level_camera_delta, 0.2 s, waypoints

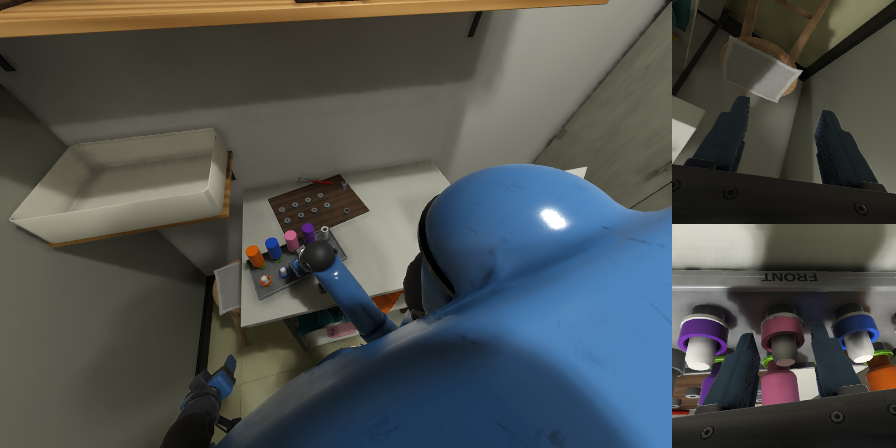R -115 665 351, -33 87 38, -75 1 -67, 46. L -312 716 57, -25 82 52, -78 14 -61, 58. Base. Head -38 52. Camera 1512, 0 79 61, 100 0 0

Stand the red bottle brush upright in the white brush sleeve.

R500490500 B500500500
